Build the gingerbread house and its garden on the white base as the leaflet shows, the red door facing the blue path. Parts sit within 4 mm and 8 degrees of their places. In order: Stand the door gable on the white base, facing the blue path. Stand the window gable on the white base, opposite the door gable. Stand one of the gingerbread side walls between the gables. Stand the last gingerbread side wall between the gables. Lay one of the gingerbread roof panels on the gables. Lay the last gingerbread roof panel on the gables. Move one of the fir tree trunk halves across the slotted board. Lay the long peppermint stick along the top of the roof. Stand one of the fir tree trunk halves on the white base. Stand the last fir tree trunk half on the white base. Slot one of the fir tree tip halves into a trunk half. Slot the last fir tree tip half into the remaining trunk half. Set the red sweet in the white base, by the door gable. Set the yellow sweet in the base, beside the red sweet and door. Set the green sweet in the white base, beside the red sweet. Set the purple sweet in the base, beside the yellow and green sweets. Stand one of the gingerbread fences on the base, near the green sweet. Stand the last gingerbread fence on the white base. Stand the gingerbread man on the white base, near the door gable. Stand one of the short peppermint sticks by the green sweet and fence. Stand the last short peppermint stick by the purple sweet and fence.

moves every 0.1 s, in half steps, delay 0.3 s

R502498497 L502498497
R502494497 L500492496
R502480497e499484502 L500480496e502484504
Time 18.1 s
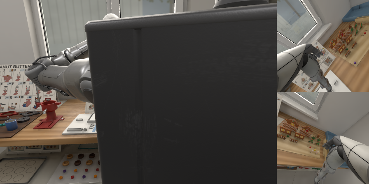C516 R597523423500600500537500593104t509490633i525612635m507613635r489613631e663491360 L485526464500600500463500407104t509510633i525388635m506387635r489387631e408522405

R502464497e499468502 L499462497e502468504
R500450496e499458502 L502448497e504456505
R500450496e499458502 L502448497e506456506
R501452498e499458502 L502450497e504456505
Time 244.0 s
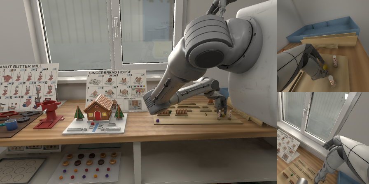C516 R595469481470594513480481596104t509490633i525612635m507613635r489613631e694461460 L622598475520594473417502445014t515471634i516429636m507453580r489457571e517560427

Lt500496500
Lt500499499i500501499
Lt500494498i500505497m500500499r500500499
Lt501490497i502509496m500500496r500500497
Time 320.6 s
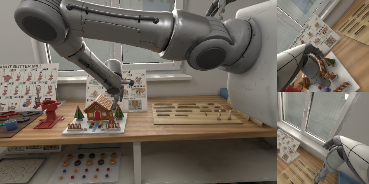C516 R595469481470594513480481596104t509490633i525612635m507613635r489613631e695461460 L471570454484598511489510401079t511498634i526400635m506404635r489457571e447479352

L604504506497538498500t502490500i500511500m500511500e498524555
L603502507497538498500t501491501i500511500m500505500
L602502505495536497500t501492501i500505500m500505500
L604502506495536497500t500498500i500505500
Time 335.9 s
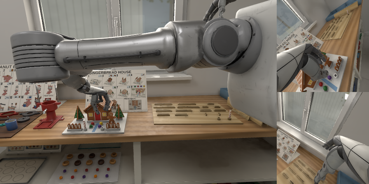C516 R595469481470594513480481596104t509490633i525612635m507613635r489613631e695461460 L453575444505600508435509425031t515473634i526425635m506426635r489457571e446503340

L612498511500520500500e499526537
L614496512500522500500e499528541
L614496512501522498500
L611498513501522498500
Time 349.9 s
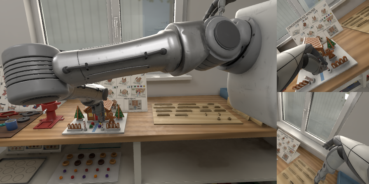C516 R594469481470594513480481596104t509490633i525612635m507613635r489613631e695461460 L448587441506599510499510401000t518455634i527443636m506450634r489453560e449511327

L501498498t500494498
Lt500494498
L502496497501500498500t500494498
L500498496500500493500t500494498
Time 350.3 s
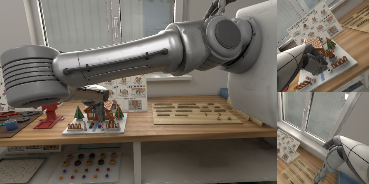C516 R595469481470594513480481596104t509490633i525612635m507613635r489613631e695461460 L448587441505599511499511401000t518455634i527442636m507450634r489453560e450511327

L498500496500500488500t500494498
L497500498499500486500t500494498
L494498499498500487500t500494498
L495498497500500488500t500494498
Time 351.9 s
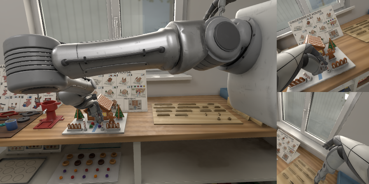C516 R595469481470594513480481596104t509490633i525612635m507613635r489613631e695461460 L446588440528595510501510401000t518455633i527442636m507450634r489453560e448507332

L511500497500500523500t500494498
L518502497500500528500t500494498
L523506497503500527500t500493498
L515508498504500521500t500492498i497507498m499503499
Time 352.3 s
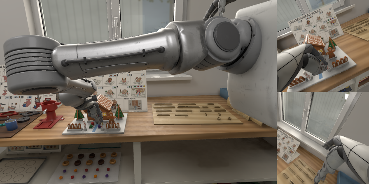C516 R594469481470594513480481596104t509490633i525612635m507613635r489613631e695461460 L446589440525596510501511401000t518455633i527442636m507450634r489453560e448505332

L507508497502500513500t501491497m499503498
Lt500493498m500502499
L504500500t500494498i498506498
L503498499502500501500t500494498
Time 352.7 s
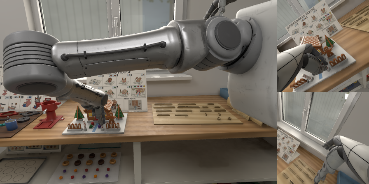C516 R595469481470594513480481596104t509490633i525612635m507613635r489613631e694461460 L448591440506599510499511401000t518455634i527442636m506450634r489453560e448507329

Lt500494498i498507498
Lt500494498
Lt500495498i499505498
L503500499t500498499i499502499m500501500
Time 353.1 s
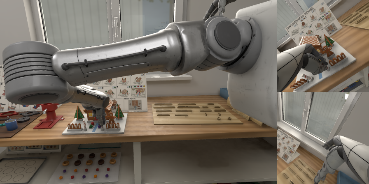C516 R595469482470594513480481596104t509490633i525612635m507613635r489613631e695461460 L449591440504599511498511401000t518455634i526442636m506451634r489453560e449510328

Lt500500499i500499500m500499500
Lt500501500m500499500
Li499499500m500498500
Lt500501500i499499499m500498500
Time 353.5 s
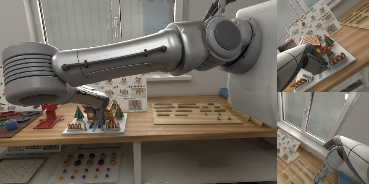C516 R594469481470594513480481596104t509490633i525612635m507613635r489613631e695461460 L449592440504599511498511401000t518455634i527442636m506451634r489453560e449511328

Lt499503500i499497499m500495500
L501496498t499507501i500493500m500489501r500501503
L501492498t498511501i499491499m501484502r500503506
L502480497t498513501i498488498m501480502r500503507
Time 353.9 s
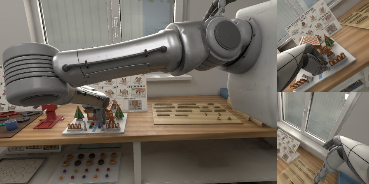C516 R595469481470594513480481596104t509490633i525612635m507613635r489613631e695461460 L449592440504599511498511401000t518456633i527439636m506450634r489453560e449511328

L503470495t498513500i499487497m501477501r500502507
L501456491t498512500i499489499m500482500r500501505
L500442484t498512500i500492501m500489500
L502430466t498510500i500494502m500495501r500500502
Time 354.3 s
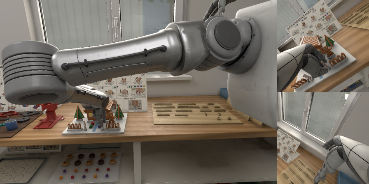C516 R594469481470594513480481596104t509490633i525612635m507613635r489613631e695461460 L448590440504599511498511401017t516466634i526430635m507435635r489456566e449509328

L504426451i500497501m500498500e514420462
L506426443t500502499e521462441
L504426442t500499500e528512421
L505434449t500499500e528538429
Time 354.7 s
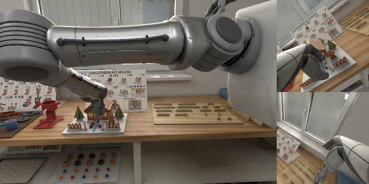C516 R594469482470594513480481596104t509490633i525612635m507613635r489613631e695461460 L448579436504599511498511401047t513481634i525418635m507417635r489457571e449495325

L505444461e522550451
L502456478e514538473
L502470489e506524490
L503484495
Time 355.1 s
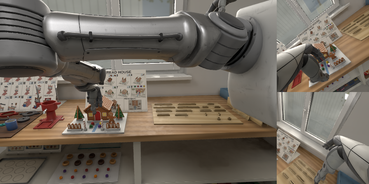C516 R595469481470594513480481596104t509490633i525612635m507613635r489613631e695461460 L449564425504599512498512401050t513482634i525416635m507416635r489457571e455495309

hold
hold
hold
hold
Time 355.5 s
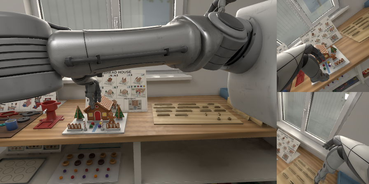C516 R595469482470594513480481596104t509490633i525612635m507613635r489613631e695461460 L449557422504599511498511401050t513482634i525416635m507416635r489457571e458501304

hold
hold
hold
hold
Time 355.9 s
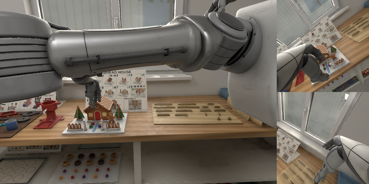C516 R595469481470594513480481596104t509490633i525612635m507613635r489613631e695461460 L449557422504599511498511401050t513482634i525416635m507416635r489457571e458501305

hold
hold
hold
hold
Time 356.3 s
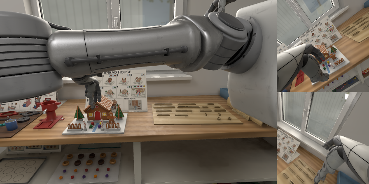C516 R595469481470594513480481596104t509490633i525612635m507613635r489613631e695461460 L449557422504599511498511401050t513482634i525416635m507416635r489457571e458501305

hold
hold
hold
hold
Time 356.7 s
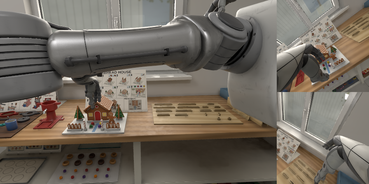C516 R595469481470594513480481596104t509490633i525612635m507613635r489613631e695461460 L449557422504599511498511401050t513482634i525416635m507416635r489457571e458501305

done
